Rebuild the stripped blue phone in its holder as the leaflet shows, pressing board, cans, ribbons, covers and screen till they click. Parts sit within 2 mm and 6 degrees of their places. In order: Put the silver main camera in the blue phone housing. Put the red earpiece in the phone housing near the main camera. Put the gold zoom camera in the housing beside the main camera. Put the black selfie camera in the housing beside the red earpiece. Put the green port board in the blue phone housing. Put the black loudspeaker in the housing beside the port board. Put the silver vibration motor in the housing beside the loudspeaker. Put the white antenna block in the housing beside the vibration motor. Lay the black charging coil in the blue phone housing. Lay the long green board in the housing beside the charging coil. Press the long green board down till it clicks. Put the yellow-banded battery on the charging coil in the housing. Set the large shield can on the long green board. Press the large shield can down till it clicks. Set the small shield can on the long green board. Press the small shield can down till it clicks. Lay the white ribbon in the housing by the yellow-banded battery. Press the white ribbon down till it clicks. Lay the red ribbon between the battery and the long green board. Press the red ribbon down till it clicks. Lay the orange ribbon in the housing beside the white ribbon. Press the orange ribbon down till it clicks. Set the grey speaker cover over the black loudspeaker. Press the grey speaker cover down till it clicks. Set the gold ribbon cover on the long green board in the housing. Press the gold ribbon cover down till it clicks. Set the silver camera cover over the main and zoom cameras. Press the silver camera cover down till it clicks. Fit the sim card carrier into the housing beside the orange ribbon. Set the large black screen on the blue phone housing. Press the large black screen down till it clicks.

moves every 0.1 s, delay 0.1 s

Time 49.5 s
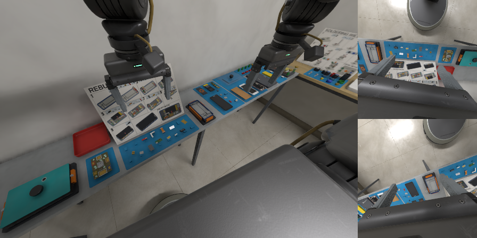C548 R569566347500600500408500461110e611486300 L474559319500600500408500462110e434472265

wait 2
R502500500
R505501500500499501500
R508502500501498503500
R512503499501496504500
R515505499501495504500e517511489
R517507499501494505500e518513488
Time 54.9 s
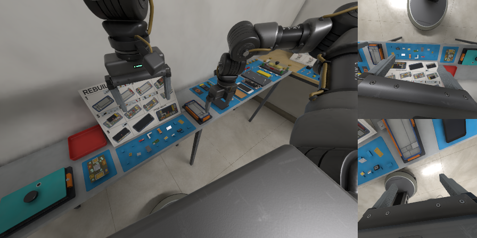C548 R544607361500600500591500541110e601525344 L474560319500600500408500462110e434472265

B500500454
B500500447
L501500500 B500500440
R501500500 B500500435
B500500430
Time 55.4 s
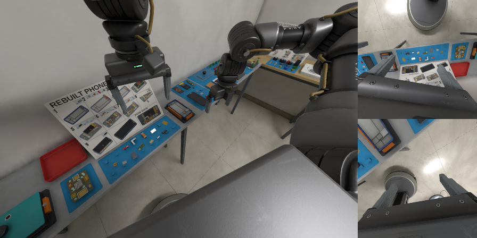C548 R544607361500600500591500541110e601526344 L475560319500600500408500462110e434472265

B500500425
R501499499 B500500421
B500500417
B500500414
B500500414
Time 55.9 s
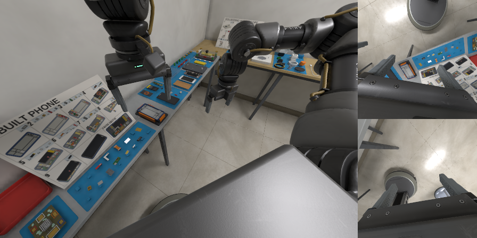C549 R545607361500600500591500541110e598526347 L475560319500600500408500462110e433472263

B500500412
B500500409
L501499499 B500500411
B500500412
B500500415
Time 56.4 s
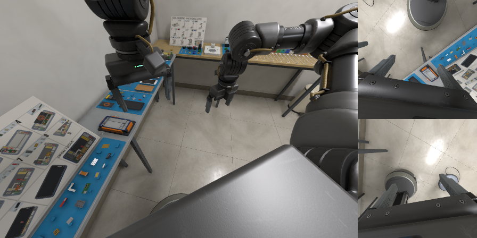C549 R545607361500600500591500541110e598526347 L475560319500600500408500462110e433472263

B500500417
B500500421
L499500500 B500500425
B500500429
B500500433
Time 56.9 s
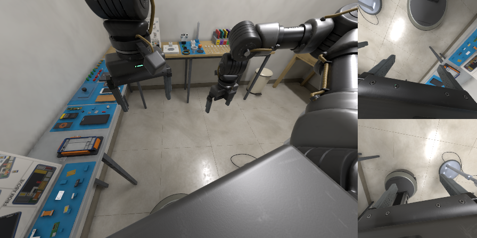C548 R545607361500600500591500541110e598526346 L475560319500600500408500462110e433472263

B500500440
R499500500 B500500446
L499500499 B500500453
B500500460
B500500468
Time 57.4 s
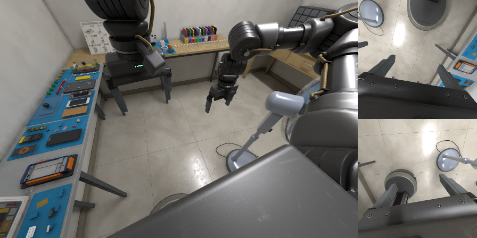C548 R545607361500600500591500541110e601526344 L475560319500600500408500462110e434472265

R499499500 B500500476
B500500484
R498500500 L498500500 B500500491
R498500500 B503500497
B511500500
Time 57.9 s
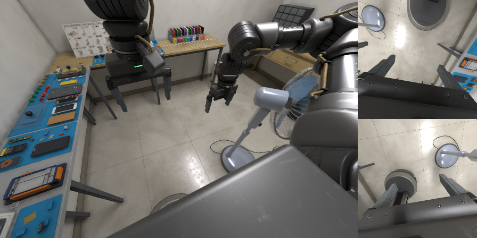C548 R544607361500600500591500541110e601526344 L474560319500600500408500462110e434472265

B522500501
B533500500
B543500500
B551500500
B559500500
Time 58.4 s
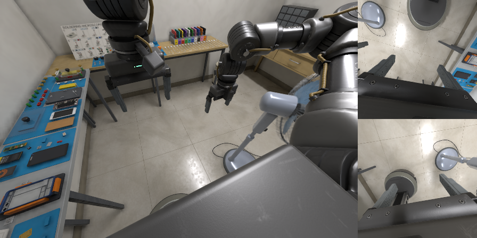C548 R544607361500600500591500541110e601526344 L474560319500600500408500462110e433472265

B564500499
B568500499
B571500499
B573500499
B571500499
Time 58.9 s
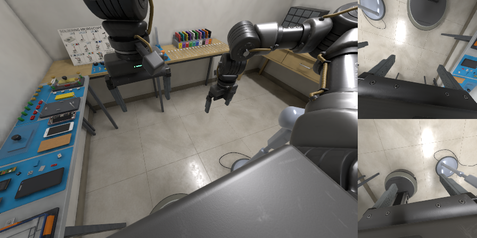C549 R544607361500600500591500541110e601525344 L474560319500600500408500462110e434472265

B569500499
B564500499
B559500499
B551500499
B543500500
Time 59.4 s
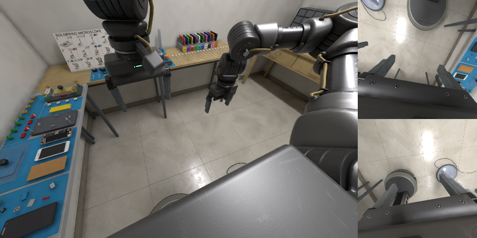C549 R544607361500600500591500541110e601525343 L474560319500600500408500462110e434472264

B534500500
B523500500
B512500500
B503500502
B500500507
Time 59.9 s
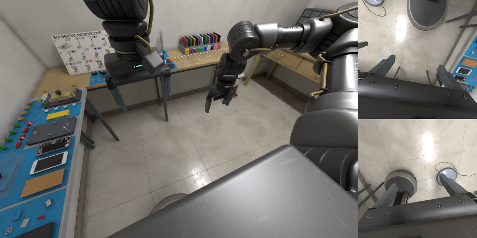C549 R544607361500600500591500541110e601525343 L474560319500600499408500462110e434472264

B499500514
L499500500 B500500523
B500500530
B500500537
R499499500 B500500543
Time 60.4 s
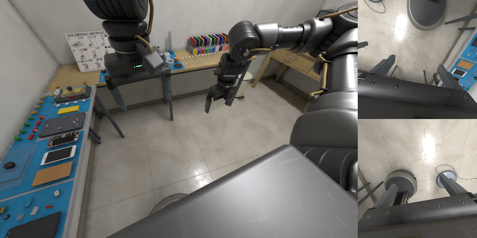C549 R544607361500600500591500541110e601525344 L474560319500600500408500462110e434472265

R499499499 L499499498 B500500550
B500500557
B500500562
R499500500 B500500567
R499500500 B500500571
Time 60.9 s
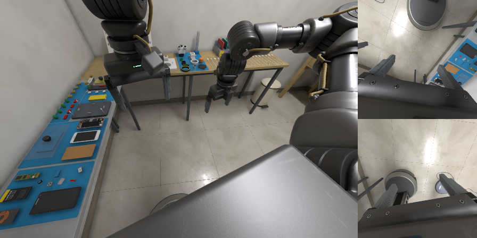C549 R544607361500600500591500541110e601525344 L474560319500600500408500462110e433472265

B500500577
B500500581
B500500583
B500500586
B500500588
